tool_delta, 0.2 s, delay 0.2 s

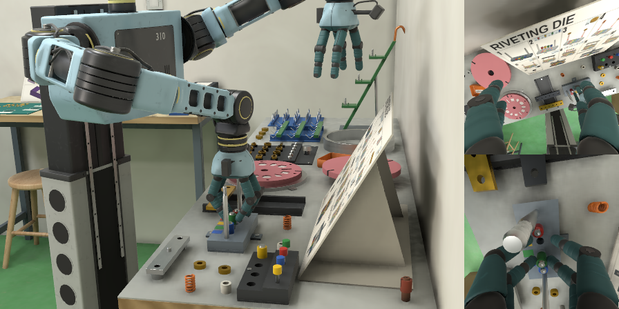R -9 430 1169, 0 100 0, 95 0 -32, 25, tips 19 -20 131, 19 21 131, -19 15 131, -19 -15 130. L 218 153 1263, 0 100 0, -54 0 -84, 112, tips 19 66 131, 19 -66 131, -19 -66 131, -19 66 131. Base. Camera 1302, -1 25 97, 100 4 0

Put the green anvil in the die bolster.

R500500509500500500501i500500500m500492497r500508497 B500500500
